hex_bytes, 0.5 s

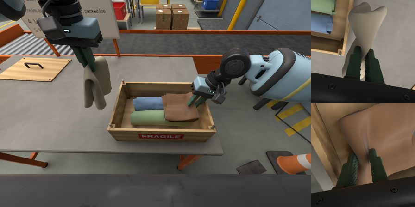R 161 381 285, -31 95 0, -95 -31 2, 22. L -201 204 297, -7 100 0, -100 -7 1, 9. Base. Head 0 53. Camera 480, 0 80 60, 100 0 0

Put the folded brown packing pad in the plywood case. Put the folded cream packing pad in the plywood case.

8048506B88168187BCABA8205B77EE800800800F23800800800800800
